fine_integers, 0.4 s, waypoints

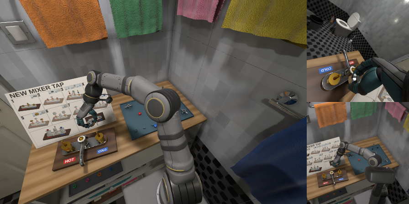R 454 231 154, 0 -1 -100, -33 94 -1, 25, tips 13 19 104, 20 56 105, 5 57 105. Base. Camera 14 122 623, 65 -32 -69, -45 -90 0
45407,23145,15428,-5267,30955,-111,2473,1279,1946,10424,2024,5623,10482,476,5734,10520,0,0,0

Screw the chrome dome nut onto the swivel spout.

43361,29662,14712,-9607,29942,23,982,1280,3245,10124,1938,5042,10321,545,5046,10331,2,13,2
